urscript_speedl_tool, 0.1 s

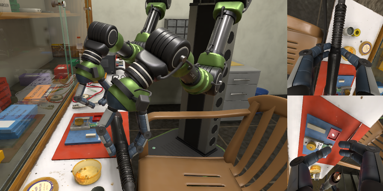R -147 286 598, 17 98 -11, 78 -7 62, 16, tips 0 -17 129, 12 16 131, -12 16 131. L -43 267 349, -13 95 -29, -94 -20 -26, 20, tips 0 19 145, 12 -17 145, -12 -19 145. Base. Camera 348, 1 38 93, 100 -2 0

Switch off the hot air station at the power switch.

speedl(in_tool([0.080, 0.103, -0.050, 0.25, 0.22, 0.23]), a=5) # right
rq_move(206) # right
set_thumb([0.000, -0.059, 0.001]) # right
set_index([0.000, 0.059, 0.001]) # right
set_middle([0.000, 0.059, 0.001]) # right
speedl(in_tool([0.000, 0.000, 0.000, 0.00, 0.00, 0.00]), a=5) # left
rq_move(244) # left
set_thumb([0.000, 0.000, 0.000]) # left
set_index([0.000, 0.000, 0.000]) # left
set_middle([0.000, 0.000, 0.000]) # left
set_base([0.000, 0.000, 0.00])
